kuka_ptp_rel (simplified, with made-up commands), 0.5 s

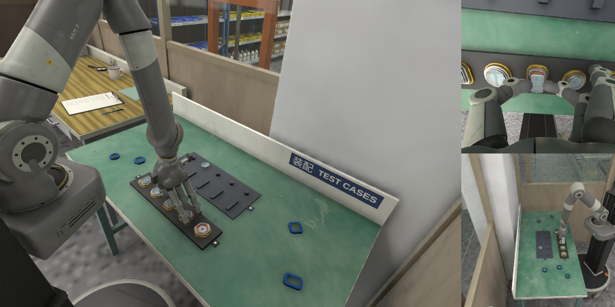R joints 5 38 -22 141 72 16 10, 348 -144 30, 0 0 -100, -38 -93 0, 18, tips 0 -22 158, 30 103 172, 0 19 160, -30 111 168. Torso joints 827. Base. Camera -180 -493 685, 78 22 -58, 31 -95 6

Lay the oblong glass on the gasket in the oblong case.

PTP_REL {A1 1.43, A2 0.92, A3 1.52, A4 -0.44, A5 2.68, A6 -0.93, A7 -2.29}
GRIP(23.4)
SET_thumb({thumb_x 0.0, thumb_y -4.7, thumb_z 1.6})
SET_middle({middle_x 0.0, middle_y 6.6, middle_z 2.2})
